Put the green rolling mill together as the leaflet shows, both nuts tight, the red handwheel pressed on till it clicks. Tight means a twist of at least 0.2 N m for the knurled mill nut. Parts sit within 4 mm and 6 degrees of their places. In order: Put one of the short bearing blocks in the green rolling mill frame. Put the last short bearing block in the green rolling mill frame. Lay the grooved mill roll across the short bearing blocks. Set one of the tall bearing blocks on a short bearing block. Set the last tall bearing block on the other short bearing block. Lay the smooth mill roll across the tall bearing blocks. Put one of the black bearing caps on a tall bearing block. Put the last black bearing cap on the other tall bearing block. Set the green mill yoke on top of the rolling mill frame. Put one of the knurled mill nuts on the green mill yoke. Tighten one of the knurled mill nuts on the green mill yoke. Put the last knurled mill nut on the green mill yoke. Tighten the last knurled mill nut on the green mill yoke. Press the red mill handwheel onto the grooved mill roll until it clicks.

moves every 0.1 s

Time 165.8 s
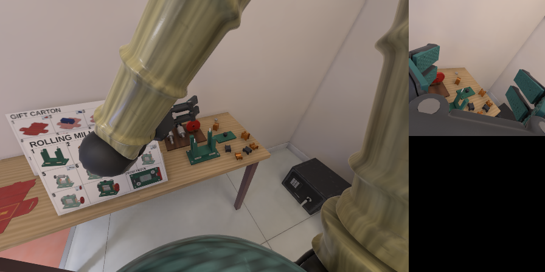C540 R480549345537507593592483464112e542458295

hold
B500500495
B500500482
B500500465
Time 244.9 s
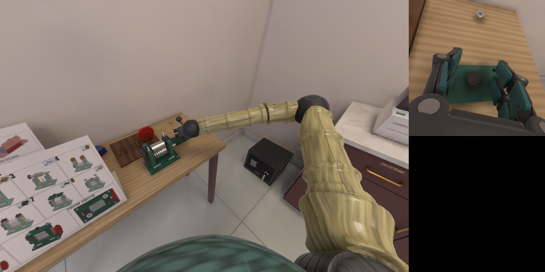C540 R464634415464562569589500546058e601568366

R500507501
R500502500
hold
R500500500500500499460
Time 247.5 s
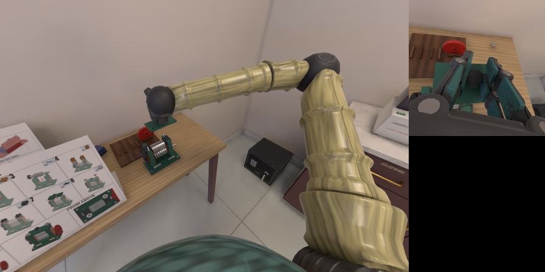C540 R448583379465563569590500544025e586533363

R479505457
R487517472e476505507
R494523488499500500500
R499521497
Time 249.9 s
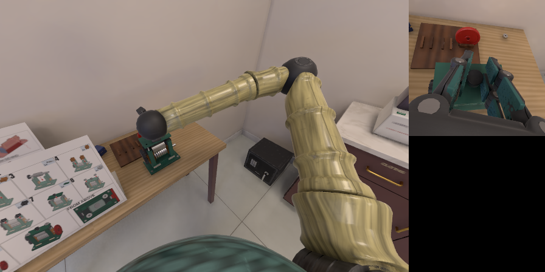C540 R443596369465563569590501544025e574536367

R501501499500501500500
R501503500
R500505500
R500506499
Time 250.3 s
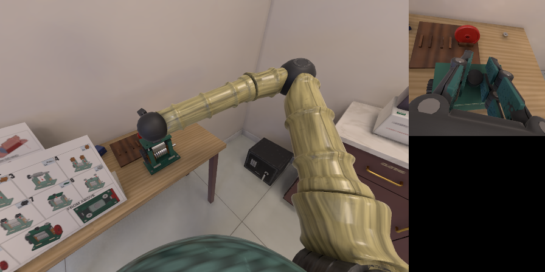C540 R443598369466563570590501543025e574537367

R500508499
R500509499
R500508499
R500507499
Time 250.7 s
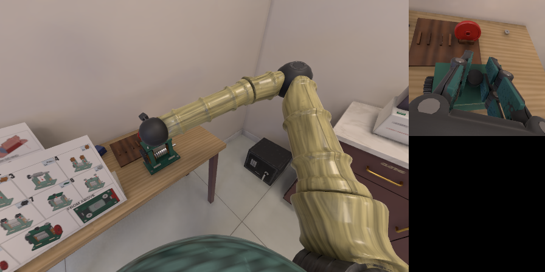C540 R443602369466563570590501543025e573540368

R500503499
hold
hold
R500501500499500500513
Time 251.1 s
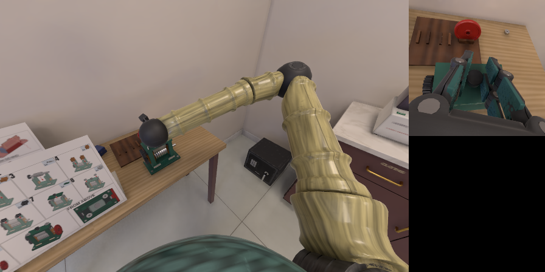C540 R443602369466563570590500543025e573540368

hold
hold
hold
R499494500
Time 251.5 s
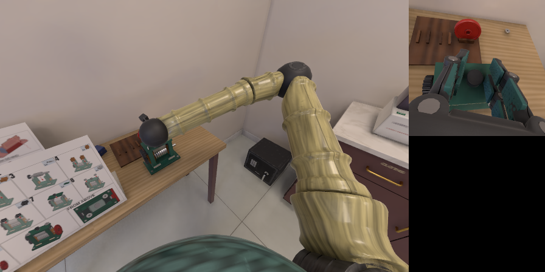C540 R443603369467564570590501543038e573540368

R499483500
R500475503498496499512
R499473509495490497500
R499478520493485496500
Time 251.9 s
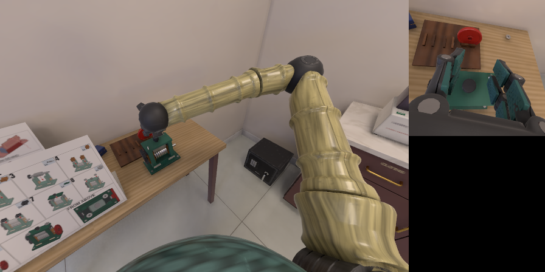C540 R442592372462568563586500551050e578535366

R498490530492483496500e528509496
R497499537492483495500
R497505539493484494500
R497507538494484494500
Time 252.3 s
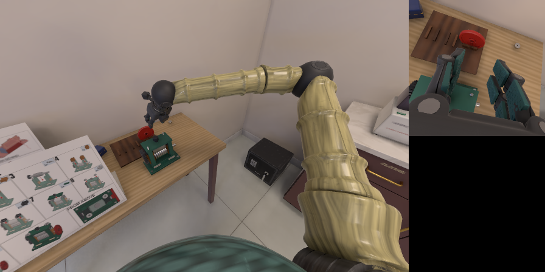C540 R441593388455578545571500570050e586539365

R497509537494484494500
R498510537494484493500e497516506
R498511537495484493500e490519508
R497511536496484492500
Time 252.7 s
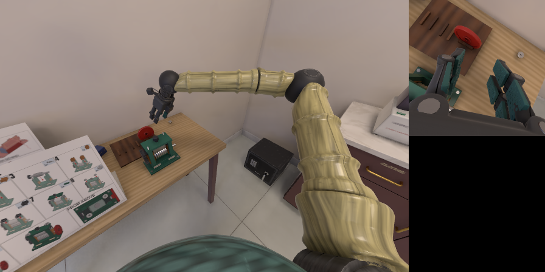C540 R440597404456586526552501585050e585545367

R497512536496484492500
R497512536496484492500
R498513536497484492500
R497513535498484491500
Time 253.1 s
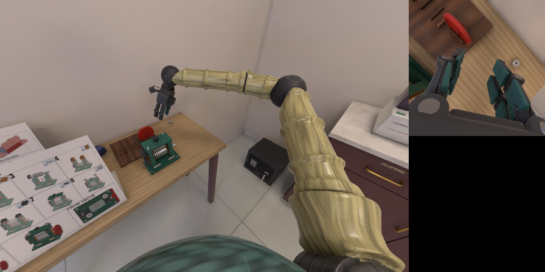C540 R439603419462592511530501595050e575551371

R497514535499484491500
R497514535499484491500
R498515536500484491500
R498515536501484491500
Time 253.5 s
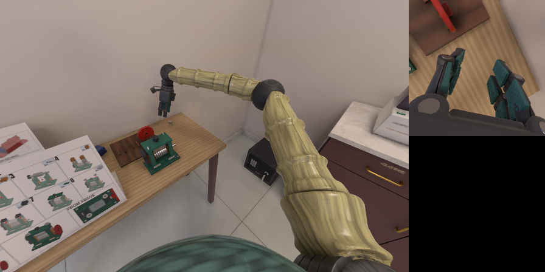C540 R438609435473596500505501600050e560556374

R498517535501484490500
R498517534502484490500
R497518534503485490500
R498522531504485490500
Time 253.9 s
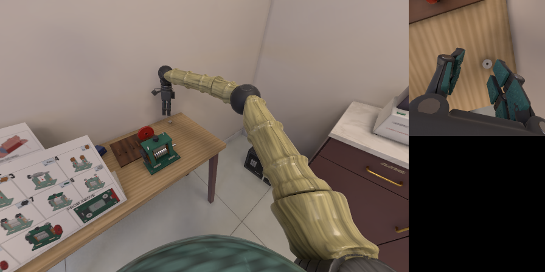C540 R438616450487599496482501598050e539560374

R498526528504484490500
R499525521504486491500
R499523511504489493500
R500519504504492495500
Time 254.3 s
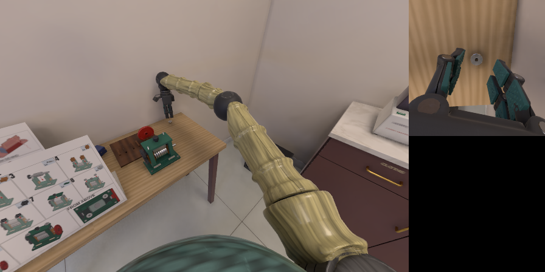C540 R437627457498600499463501593050e523566372

R500515502
R499510500501499499500
hold
R499500499
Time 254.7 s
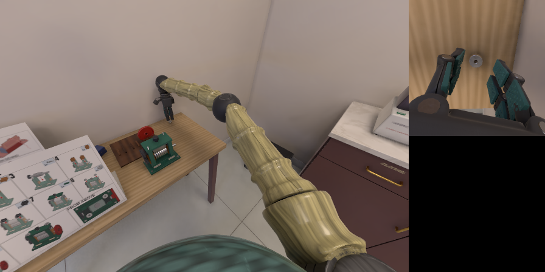C540 R437630457500600500461500592050e522568372

R501500500
hold
R501504500
R500509499
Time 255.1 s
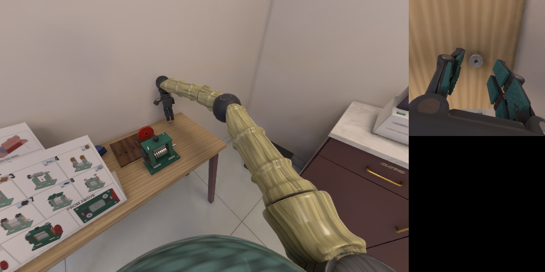C540 R437632457500600500461500592050e522568372

R501515499
R501519500
R501518500
R500515499
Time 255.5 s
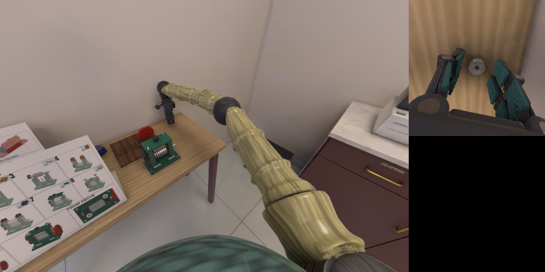C540 R438639457500600500461500592050e523572372

R500510499
R500504500
hold
hold
R500500500500500500464
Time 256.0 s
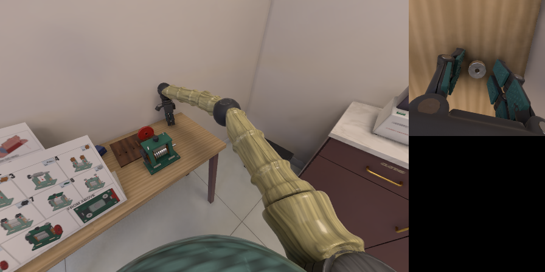C540 R438641457500600500461500592050e523573372

R500500500
hold
hold
hold
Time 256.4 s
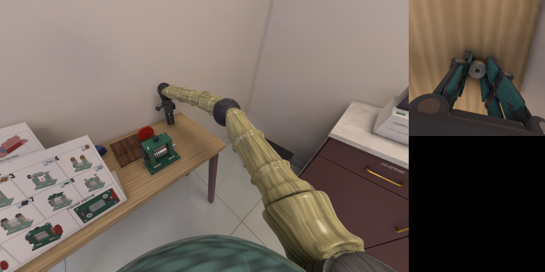C540 R438641457500600500461500592025e522573372

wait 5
R499500500
hold
R499501500
hold
hold
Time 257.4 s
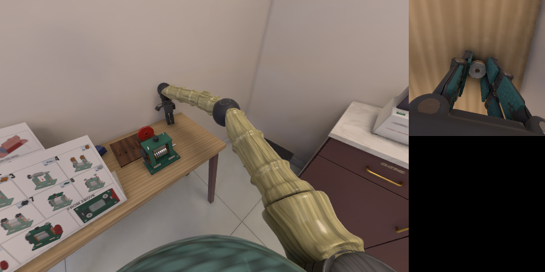C540 R438641457500600500461500592025e522573372

R499491499500499500500
R500480497500496500500
R502472487501491500500
R504472476500486500500
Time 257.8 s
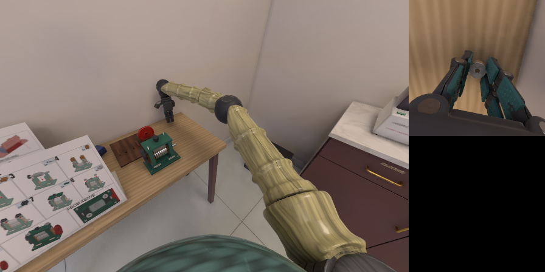C540 R438635455500600501455499589025e526569373

R505473470500483500500
R505475466499481500500
R505475464499481500500
R505476463499482500500
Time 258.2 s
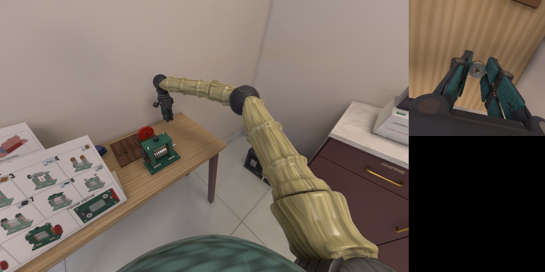C540 R440624441500600501433499574025e540560374

R505476463499482500500
R505477463499481499500
R506477463499481499500
R505478462499482500500e522490498
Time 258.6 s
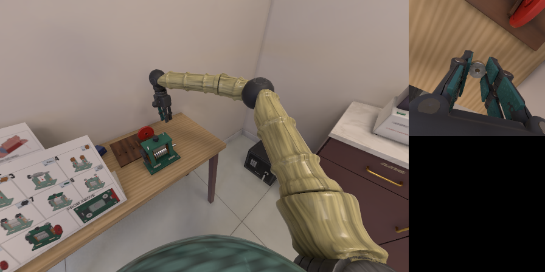C540 R442614425500600501415499553025e551553373

R505477462499482500500e520492498
R506478463499481500500
R505478462499481499500
R505478462499481499500
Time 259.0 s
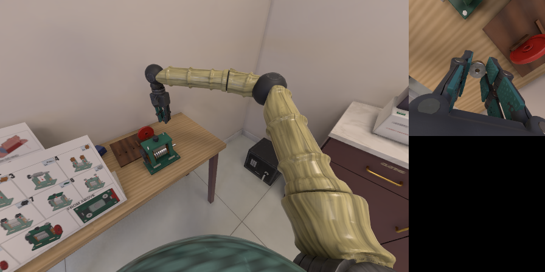C540 R445604409500600501404499528025e559549372

R505478462499481500500
R505479462499482500500
R505479462499482499500
R504481463499482499500
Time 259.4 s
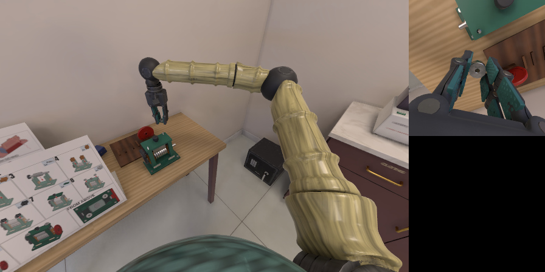C540 R447595392500600501400500501025e565543370

R504488469499485500500
R504494477499489500500
R502502487499493500500
R500506494499496499500
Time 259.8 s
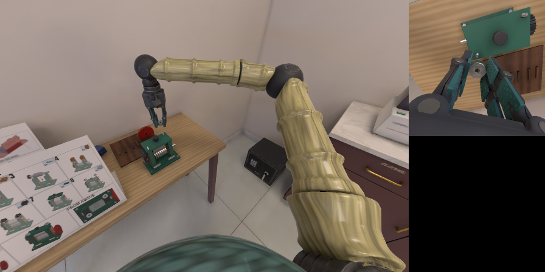C540 R448592382499600501401500483025e568542370

R499506498
R500502500500499500500
hold
hold
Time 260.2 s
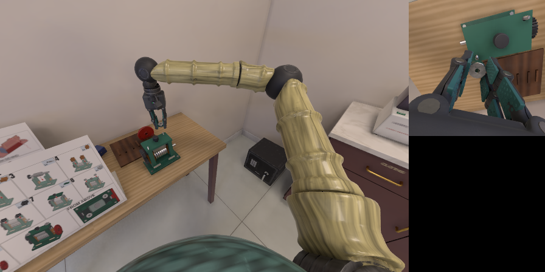C540 R448594382500600500402500481025e568543370

R500507499
R500515499
R501517499e502512503
R500514499
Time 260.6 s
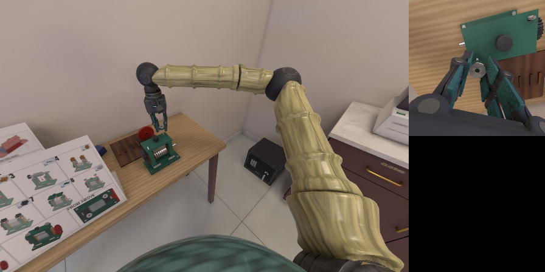C540 R449598382500600500402500481025e568546371

R500508499
hold
hold
hold
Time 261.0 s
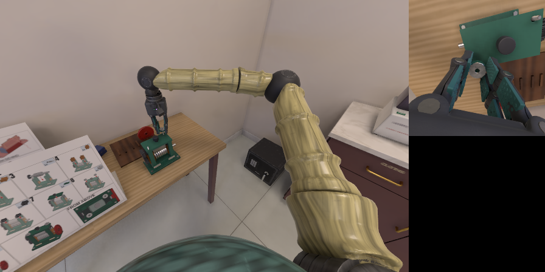C540 R449601382500600500402500481025e568547371

R500502501499499500500
R500504501
R500507501
R499508500
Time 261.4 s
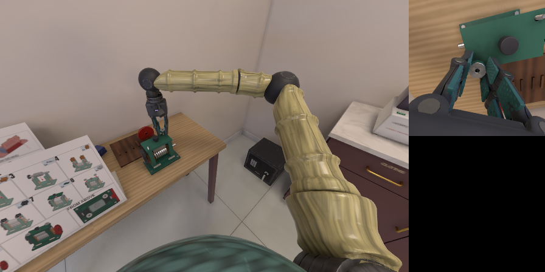C540 R449603382500600499402500480025e568548371

R499507499
R500506500
hold
hold
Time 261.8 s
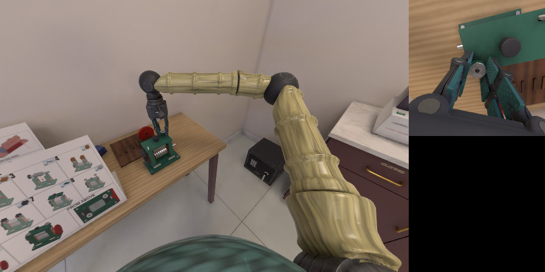C540 R449605382500600499402500480025e568549372

R500501500500521500500
R500501500500543500500
R499501500499551499500
R499501500499551499500e499491498
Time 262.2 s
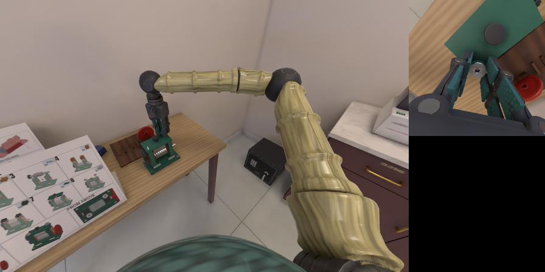C540 R449605382500600499408501539025e568545371

R499501500500551499500
R498501500500551499500
R497501501500551499500
R497501501500552499500e495489497
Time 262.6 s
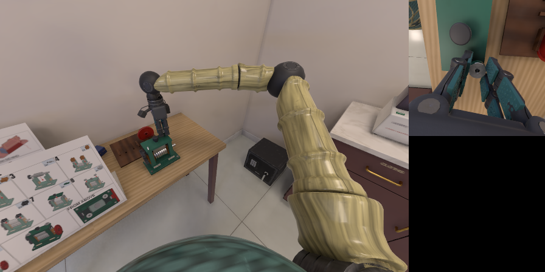C540 R449605382500600499460501592025e568540369

R497501501500554500500
R496501502500554500500
R496501502500554500500
R496501503500554500500
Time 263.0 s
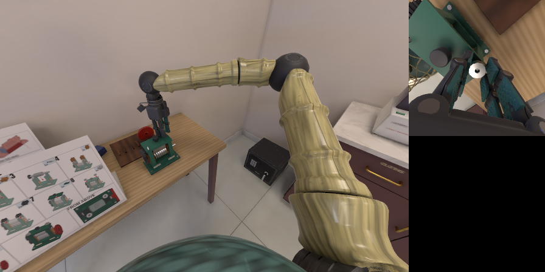C540 R449605381501600499539501592025e566534368

R496501503500554500500
R496501503500554500500e496486495
R496501504501554500500
R497501504501554500500
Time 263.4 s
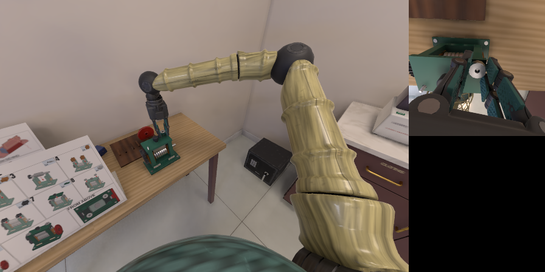C540 R449605381501600498593500536025e565527365

R498501504501554500500
R498501505501553500500
R498501505501553499500
R499501505501554499500e492481491
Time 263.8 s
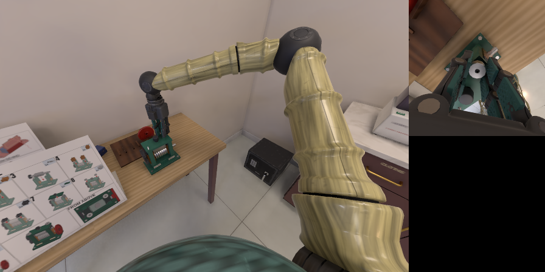C540 R449605381500600498591499458025e563518361

R499501504501554499500
R500501504500554499500
R500501504500554498500
R500502504500553498500
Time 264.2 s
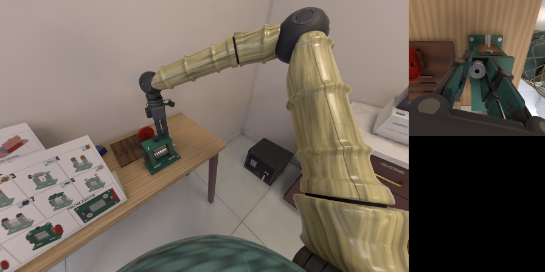C540 R449605381500600498533499405024e560509356

R500501503500538499500
R500501503500516499500
hold
hold
